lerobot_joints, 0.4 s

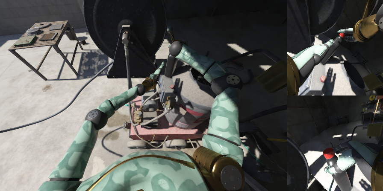R joints 115 38 69 68 46 70 -32, 614 -330 1059, 86 2 -50, 2 -100 0, 57, tips 13 6 105, 19 75 106, 4 75 105. L joints 82 -13 88 51 -2 4 -1, 475 -260 988, -13 -99 -6, -99 13 8, 25, tips 47 -87 62, 22 -121 81, 3 -129 86. Torso joints 610. Head -14 54. Camera 129 -21 1341, 56 -14 -82, -25 -97 0
{"right_j1.pos": 115.0, "right_j2.pos": 38.1, "right_j3.pos": 69.2, "right_j4.pos": 68.1, "right_j5.pos": 46.1, "right_j6.pos": 69.8, "right_j7.pos": -31.7, "right_grip.pos": 70, "right_thumb_x.pos": 13.0, "right_thumb_y.pos": 6.0, "right_thumb_z.pos": 104.7, "right_index_x.pos": 18.6, "right_index_y.pos": 75.2, "right_index_z.pos": 105.6, "right_middle_x.pos": 4.3, "right_middle_y.pos": 75.2, "right_middle_z.pos": 105.3, "left_j1.pos": 82.3, "left_j2.pos": -13.4, "left_j3.pos": 87.6, "left_j4.pos": 51.1, "left_j5.pos": -2.4, "left_j6.pos": 4.3, "left_j7.pos": -1.5, "left_grip.pos": 31, "left_thumb_x.pos": 46.9, "left_thumb_y.pos": -87.2, "left_thumb_z.pos": 62.4, "left_index_x.pos": 22.3, "left_index_y.pos": -120.8, "left_index_z.pos": 81.4, "left_middle_x.pos": 3.2, "left_middle_y.pos": -128.6, "left_middle_z.pos": 86.2, "t1.pos": 610.4, "pan.pos": -14.3, "tilt.pos": 54.4}

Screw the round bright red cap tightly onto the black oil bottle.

{"right_j1.pos": 115.3, "right_j2.pos": 51.9, "right_j3.pos": 71.1, "right_j4.pos": 69.6, "right_j5.pos": 62.2, "right_j6.pos": 41.1, "right_j7.pos": -63.0, "right_grip.pos": 77, "right_thumb_x.pos": 12.9, "right_thumb_y.pos": 2.3, "right_thumb_z.pos": 104.5, "right_index_x.pos": 17.9, "right_index_y.pos": 76.7, "right_index_z.pos": 105.6, "right_middle_x.pos": 3.3, "right_middle_y.pos": 76.2, "right_middle_z.pos": 105.3, "left_j1.pos": 82.1, "left_j2.pos": -13.2, "left_j3.pos": 87.8, "left_j4.pos": 50.7, "left_j5.pos": -2.5, "left_j6.pos": 3.8, "left_j7.pos": -1.5, "left_grip.pos": 31, "left_thumb_x.pos": 48.0, "left_thumb_y.pos": -87.1, "left_thumb_z.pos": 62.8, "left_index_x.pos": 22.4, "left_index_y.pos": -121.7, "left_index_z.pos": 80.8, "left_middle_x.pos": 3.3, "left_middle_y.pos": -128.7, "left_middle_z.pos": 86.0, "t1.pos": 610.4, "pan.pos": -14.3, "tilt.pos": 54.4}
